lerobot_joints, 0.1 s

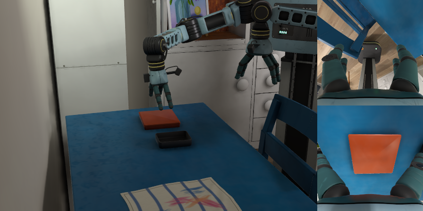R joints 68 42 -64 57 -104 91 145, 578 -350 68, -3 9 -100, 69 72 4, 112, tips 19 -94 113, 19 94 113, -19 94 113, -19 -94 113. L joints 90 10 -82 81 -91 98 -19, 473 -17 194, 0 0 -100, 0 -100 0, 112, tips 19 66 131, 19 -66 131, -19 -66 131, -19 66 131. Torso joints 642. Camera 1789 467 570, -78 -53 -33, -56 83 -2
{"right_j1.pos": 68.0, "right_j2.pos": 42.1, "right_j3.pos": -63.9, "right_j4.pos": 57.1, "right_j5.pos": -104.3, "right_j6.pos": 90.9, "right_j7.pos": 145.3, "right_grip.pos": 100, "right_thumb_x.pos": 18.6, "right_thumb_y.pos": -94.5, "right_thumb_z.pos": 112.9, "right_index_x.pos": 18.6, "right_index_y.pos": 94.4, "right_index_z.pos": 112.9, "right_middle_x.pos": -18.6, "right_middle_y.pos": 94.4, "right_middle_z.pos": 112.9, "right_ring_x.pos": -18.6, "right_ring_y.pos": -94.4, "right_ring_z.pos": 112.9, "left_j1.pos": 90.0, "left_j2.pos": 10.5, "left_j3.pos": -81.8, "left_j4.pos": 81.5, "left_j5.pos": -91.4, "left_j6.pos": 98.2, "left_j7.pos": -19.1, "left_grip.pos": 100, "left_thumb_x.pos": 18.6, "left_thumb_y.pos": 66.1, "left_thumb_z.pos": 131.0, "left_index_x.pos": 18.6, "left_index_y.pos": -66.1, "left_index_z.pos": 131.1, "left_middle_x.pos": -18.6, "left_middle_y.pos": -66.1, "left_middle_z.pos": 131.0, "left_ring_x.pos": -18.6, "left_ring_y.pos": 66.1, "left_ring_z.pos": 131.0, "t1.pos": 641.7}

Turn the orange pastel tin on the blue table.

{"right_j1.pos": 71.7, "right_j2.pos": 39.4, "right_j3.pos": -68.6, "right_j4.pos": 55.1, "right_j5.pos": -107.0, "right_j6.pos": 89.4, "right_j7.pos": 148.6, "right_grip.pos": 100, "right_thumb_x.pos": 18.6, "right_thumb_y.pos": -94.2, "right_thumb_z.pos": 113.2, "right_index_x.pos": 18.6, "right_index_y.pos": 94.3, "right_index_z.pos": 113.0, "right_middle_x.pos": -18.6, "right_middle_y.pos": 94.3, "right_middle_z.pos": 113.0, "right_ring_x.pos": -18.6, "right_ring_y.pos": -94.3, "right_ring_z.pos": 113.0, "left_j1.pos": 90.0, "left_j2.pos": 10.4, "left_j3.pos": -81.7, "left_j4.pos": 81.4, "left_j5.pos": -91.3, "left_j6.pos": 98.2, "left_j7.pos": -19.1, "left_grip.pos": 100, "left_thumb_x.pos": 18.6, "left_thumb_y.pos": 66.1, "left_thumb_z.pos": 131.0, "left_index_x.pos": 18.6, "left_index_y.pos": -66.1, "left_index_z.pos": 131.1, "left_middle_x.pos": -18.6, "left_middle_y.pos": -66.1, "left_middle_z.pos": 131.0, "left_ring_x.pos": -18.6, "left_ring_y.pos": 66.1, "left_ring_z.pos": 131.0, "t1.pos": 641.5}
